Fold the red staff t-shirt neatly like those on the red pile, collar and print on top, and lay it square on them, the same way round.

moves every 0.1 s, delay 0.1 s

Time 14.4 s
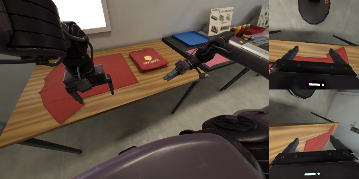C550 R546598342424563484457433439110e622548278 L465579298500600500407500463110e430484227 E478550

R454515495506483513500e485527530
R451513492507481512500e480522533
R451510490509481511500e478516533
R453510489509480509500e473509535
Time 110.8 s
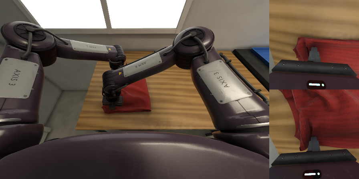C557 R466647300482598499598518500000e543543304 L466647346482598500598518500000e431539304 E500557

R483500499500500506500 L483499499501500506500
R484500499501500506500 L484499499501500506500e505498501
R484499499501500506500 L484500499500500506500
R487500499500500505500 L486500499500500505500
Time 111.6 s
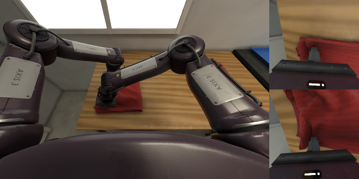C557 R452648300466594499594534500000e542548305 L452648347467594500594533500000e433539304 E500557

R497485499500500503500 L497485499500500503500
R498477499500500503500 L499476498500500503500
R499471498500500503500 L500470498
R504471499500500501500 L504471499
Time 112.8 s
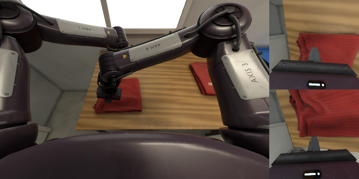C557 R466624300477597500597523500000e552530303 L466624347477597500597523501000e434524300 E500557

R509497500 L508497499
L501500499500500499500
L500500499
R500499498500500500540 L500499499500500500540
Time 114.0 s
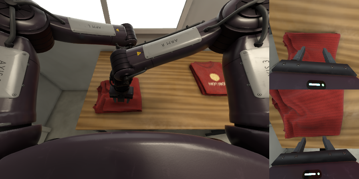C557 R485624301488599499599512500066e562527302 L484624348488599500599512501066e441526302 E500557

R533504500501500496500 L531503502500500496500
R533504499500500496500e520496496 L531504502500500496500
R532503499500500496500 L530504502501500496500
R529503500500500496500 L527503502501500496500
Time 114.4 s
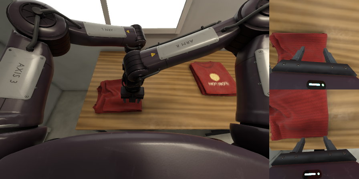C557 R500625301494600500600506501066e571525301 L498626350494600499600506501066e449530303 E500557

R525503500500500496500 L523502502500500496500
R521502500500500497500 L519501502500500497500
R513501499500500498500 L512501500500500498500
L505500499
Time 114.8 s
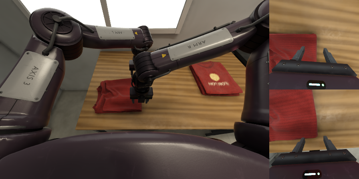C557 R511627302499600500600501501066e578525299 L509627351499600500600501501066e456533303 E500557

R500500499
hold
hold
hold
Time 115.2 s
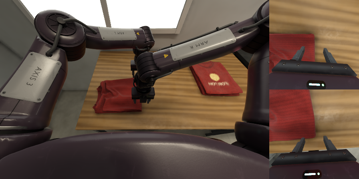C557 R513627302500600500600500501066e578525299 L510627351500600499600500501066e457534303 E500557

hold
R499499499 L498499498
hold
hold
hold
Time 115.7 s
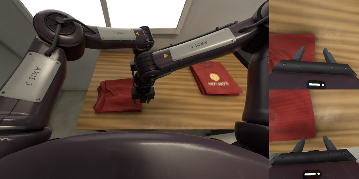C557 R512627302500600500600500501066e578525299 L510627351500600500600500501066e456534303 E500557

R499505500500499500494 L498505500501499500494
R500511500500497500500 L497511501501497500500
R500515501500496500500 L497516502500496500500
R500517502500496500500 L497518502500496500500
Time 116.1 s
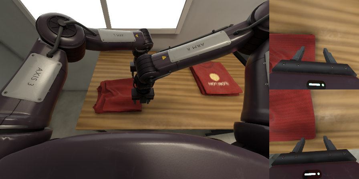C557 R512631302500600500600500504066e578526300 L509630352500600500600500504066e456535304 E500557

R500518501500496500500 L497518501500496500500
R499517501e495508504 L497517500
R500516499e495506503 L498516499501499500500
R500514499501499500500e497507503 L499514499
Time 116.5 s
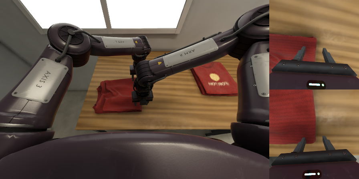C557 R513639303500600500600500508060e576530301 L508639353500600500600500508060e457541304 E500557

R500513499 L500513499
R499513499 L500513498
R499511499 L499511498
R500508499 L499508499
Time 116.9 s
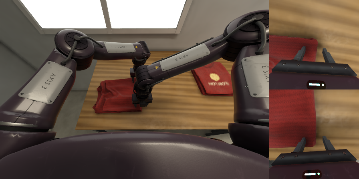C557 R512645303500600500600500509060e574534303 L508645353500600500600500508060e458545305 E500557

R500504499 L499504499
L499500499
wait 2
R499500499 L499500499
R499503499 L499503499
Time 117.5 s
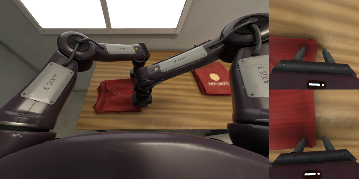C557 R513647303500600500600500509060e573535303 L508647353500600501600500508060e458546305 E500557

R500504499
R500502499
R500501499 L500500498
R500502499 L500501498
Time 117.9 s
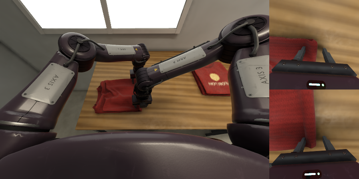C557 R513648303500600500600500509060e573536303 L508647353500600501600500509060e458547305 E500557

L500502498
L499502499
hold
R499501499
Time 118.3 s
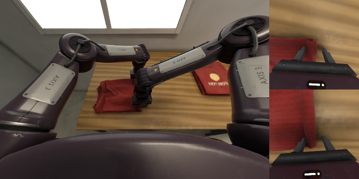C557 R513648303500600500600500509060e573536304 L508648353500600501600500508060e459547305 E500557

L499501499
R500501499 L499502499
hold
R500501499
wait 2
R500501499500500500460 L500501498500500499460
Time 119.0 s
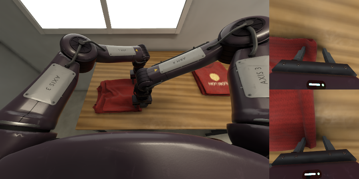C557 R513648303500600500600500509060e573537304 L508649353499600501600501508060e459547305 E500557

R500501499500500500460 L500501498500500499460
R500501499500500499460 L499501499500500499460
hold
hold
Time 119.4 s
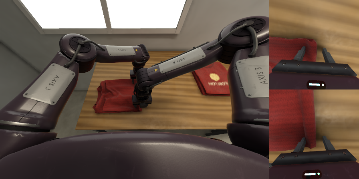C557 R512648303500600500600500509059e573537304 L508649353500600501600500508060e458547305 E500557

R500501499500500500460
R501501499500500500463
hold
R500502499500500499500 L500501499500500500460
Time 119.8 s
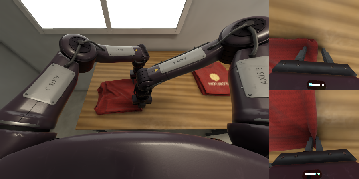C557 R512648303499600500600501509007e574537304 L508649353500600501600500509046e458547305 E500557

L500501499500500500461
hold
hold
L501502499
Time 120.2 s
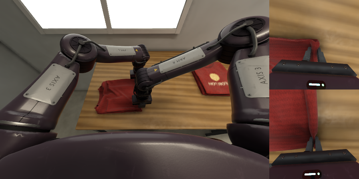C557 R512648303500600500600500509007e573537304 L508649353499600501600501509014e459548305 E500557

hold
hold
hold
hold
hold
hold
L499503499
hold
L499502499
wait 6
R501500499 L499501499
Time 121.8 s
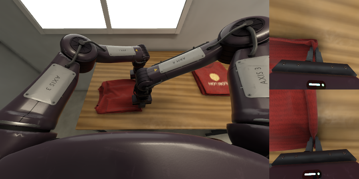C557 R512648303500600500600500509007e573537304 L508649353500600501600500508007e459548305 E500557

R501497499e499496501 L499497499e502498500
R500491499e499491501 L499491499e502492500
R499485498e499486501 L499485499e502486500
R499479498e500481500 L500479498e502482500
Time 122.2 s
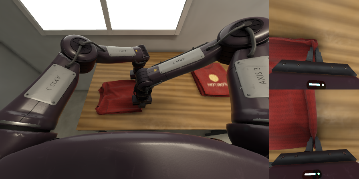C557 R513649303500600500600500509007e573538303 L508650353500600500600500508007e459549305 E500557

R499475499e501478499 L500473498e501479500
R500477499e501480499 L499476498e501482500
R500480499e501482500 L499480499e502484500
R500481499e501483500 L499482499e503484500
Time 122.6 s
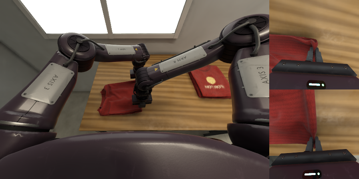C557 R513647303500600500600500509007e573537303 L508647353500600501600500508007e458548305 E500557

R500482499e500484500 L499482499e503484500
R500484499e500485501 L500484498e503486500
R499481499e500482501 L500480498e503484500
R499478498e500479500 L499478498e503481500
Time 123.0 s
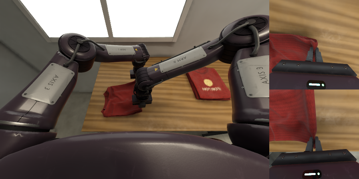C557 R513648303500600500600500509007e574537303 L508648353500600501600500508007e458548305 E500557

R500480498e500480500 L499480499e503482500
R500481499e500482500 L499480499e503483500
R499481499e500483500 L499480499e503484500
R499482499e500483500 L499482499e503485500
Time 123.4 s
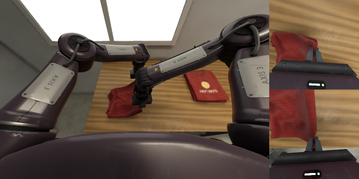C557 R513647303500600500600500509007e573537303 L508647353500600501600500508007e458548305 E500557

R500483499e500484500 L500483498e503486500
R500483499e501485500 L500483498e503486500
R500484499e500486501 L499484498e503487500
R500481499e500482501 L499481499e503484500
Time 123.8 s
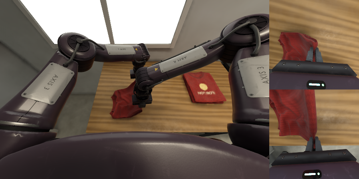C557 R513647303500600500600500509007e573536303 L508647353500600501600500508007e458547305 E500557

R499478499e500479500 L499478499e503481500
R499481498e500482500 L499480498e503483500
R499483498e500484500 L499483498e503485500
R500485499e500486501 L499485499e503487500
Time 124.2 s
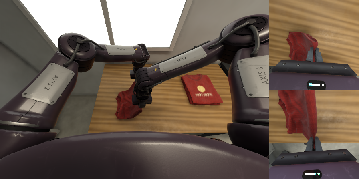C557 R513647303500600500600500509007e573537303 L508648353500600501600500508007e458548305 E500557

R500489499e499488502 L499489499e505490500
R500495499 L500495498
L500498498
hold
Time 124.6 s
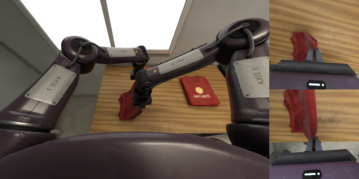C557 R513650303500600500600500509007e573538304 L508651352500600500600500508007e459549305 E500557

hold
hold
hold
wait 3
R497493498 L497493498
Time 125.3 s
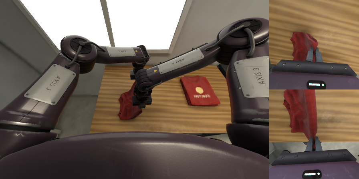C557 R513650303500600500600500509007e573537303 L508650352500600501600500508007e459548305 E500557

R495488498 L495487498499500499500
R494483498 L493481498
R492479498 L491479497
R491476498 L491476497
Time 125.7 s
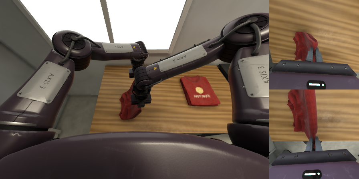C557 R511644302500600500600500509007e573535303 L506644352501600500600499508007e455545305 E500557

R491474498 L491474497
R491472498 L490472498
R491471498 L491471498
R492472498e497483494 L491471498
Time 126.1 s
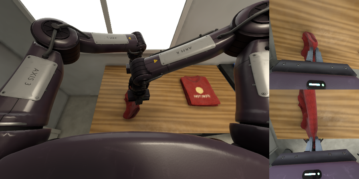C557 R507632302500600500600500509007e572529301 L502632352501600500600499508007e450538305 E500557

R492473498 L492472498
R492474498 L493474497
R494475498 L494475498
R496476499 L494476499500499501500e501486495
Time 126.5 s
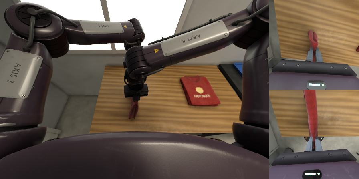C557 R504620302500600500600500509007e571522299 L499620352501600500600499508007e446531303 E500557

R497477500500499500500 L495477499e502484494
R498477499500498500500 L495477498500498500500e502482493
R498477499500498500500 L494477498500497500500e501484494
R499478499500497500500 L494478498500497500500e501488495
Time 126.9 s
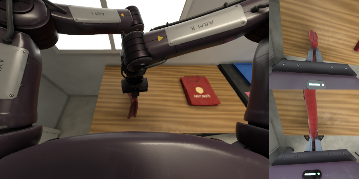C557 R502610302500600500599500511007e572516296 L497610352500600500599500511007e445523300 E500557

R500480500500496500500 L494480499500496500500e502490495
R501486500500496500500e502490493 L494485499500496500500e502491496
R502490500500496500500e502489493 L495490499500496500500e502493497
R503495500500496500500e502491494 L496495499500495500500
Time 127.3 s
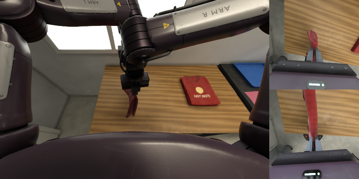C557 R503603303500600500599500516007e573512293 L494603352501600500599499516007e444517298 E500557

R505498500500495500500e502493495 L496498499500495500500
R506498501500494500500e504496496 L495498499501494500500
R506498502500493500500e505498497 L494498498501493500500
R506499502501492500500 L494498498501492500500
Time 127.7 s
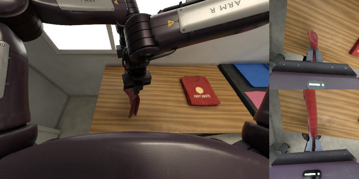C557 R505602304500600500597500524007e574508290 L492602352501600501597499525007e442516297 E500557

R507499503501492500500 L493498499501492500500
R508498504501491500500 L493499498501491500500
R508498504502490500500 L493499498501490500500
R509499504502489500500 L492499498501489500500
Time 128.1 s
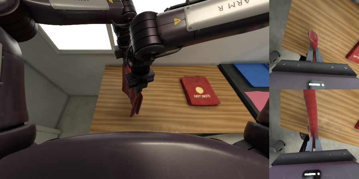C557 R508601306500600502593499537007e577508289 L490601352501600502593499537007e438516297 E500557

R509499505502489500500 L491499497501489500500
R509499507502489500500 L492499496502489500500e494497498
R510499507502488499500 L492498496502488500500e495493495
R510498508502487499500 L491498496502487500500e493496496
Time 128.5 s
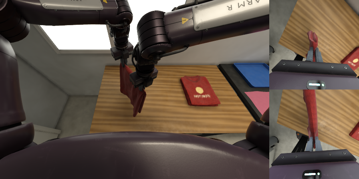C557 R512601309500600504585498552007e580507287 L486601351500600505585497552007e434516296 E500557

R510498509502487499500 L492499495502487499500
R510499510502487499500 L492498495502487499500
R509499510502487499500e506503500 L492499495502487499500
R509499510502487499500 L493499494502486499500
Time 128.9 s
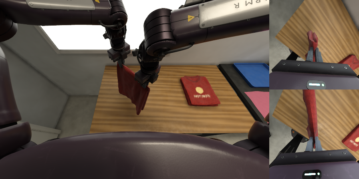C557 R517601314500600507573495568007e583506286 L482601350500600508573495568007e429515294 E500557

R509499511503486499500 L494499493502486499500
R509499511503486499500 L494499493502486499500
R509499511502486498500 L494499492502486499500
R507498513503486498500 L495499492502486499500e493498496
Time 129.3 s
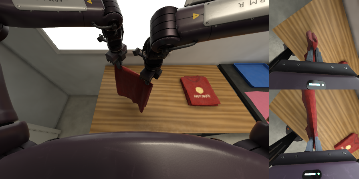C557 R521601319500599510557492582007e586506285 L479601348500599511556491582007e424516293 E500557

R507498513503487498500 L495499492502487498500e495493494
R507499512502487498500 L496499492502487498500e495495495
R506499513502486498500 L496499492503486498500
R505499513503487498500 L497499492503487498500
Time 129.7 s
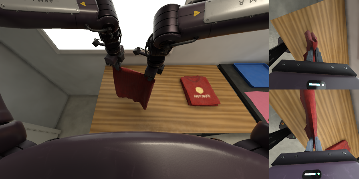C557 R524601326500599514538487592007e586506284 L478601345500599514538487592007e420514291 E500557

R505499513503487498500 L498499492502488498500
R504499513502488498500 L499499491502488498500
R504499512502488498500 L499499492502488498500
R503499511502488498500 L500499492502488498500
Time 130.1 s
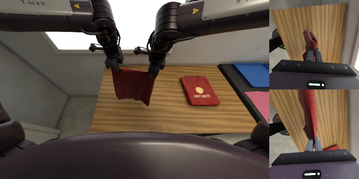C557 R526601332500599517519483597007e586505284 L477601342500598518519482596007e416515289 E500557

R503499511502489498500 L501499492501489498500
R503499510502490498500 L501499492501490498500
R502499509502491499500 L501499493502491498500
R501499505502495499500 L500499496501494499500
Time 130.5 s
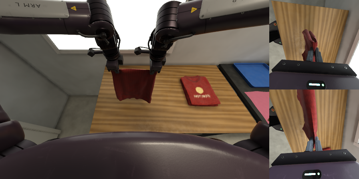C557 R527601338500598520503480598007e585505284 L477601339500598520503480598007e414516289 E500557

R500499500501498499500 L500499497
hold
hold
L500499499
